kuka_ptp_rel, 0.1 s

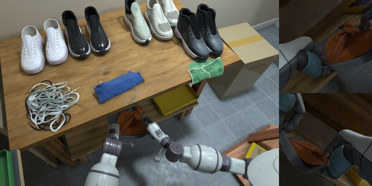R joints 57 17 -52 107 -50 -51 70, 763 82 391, 69 9 -72, 71 10 69, 32, tips 21 31 153, 30 85 155, 6 84 154. L joints 64 51 -34 111 34 -55 28, 781 273 393, 10 -3 -99, -96 24 -10, 0, tips 22 -50 154, 30 -69 155, 6 -66 155. Torso joints 89. Base. Camera 342 345 1495, 50 -25 -83, -43 -90 1

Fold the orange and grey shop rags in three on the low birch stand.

R: PTP_REL {A1 -0.13, A2 0.05, A3 0.01, A4 0.14, A5 -0.07, A6 -0.02, A7 -0.01}
R: GRIP(32.1)
